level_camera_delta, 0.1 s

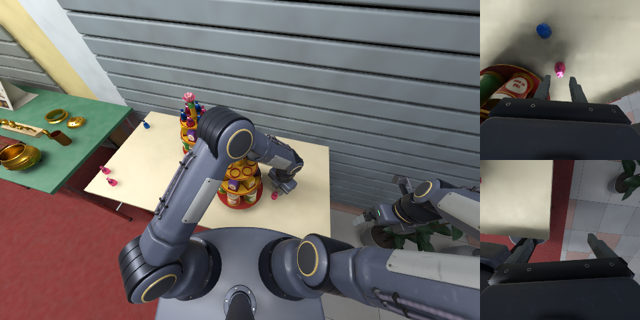R 437 574 134, 0 100 0, 100 0 -7, 110. L 167 702 314, -1 100 0, 60 0 -80, 38. Base. Head 0 56. Camera 795, 0 83 56, 100 0 0

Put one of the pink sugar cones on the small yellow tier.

R500500500 L500508500500500499500 B500500500 E500500
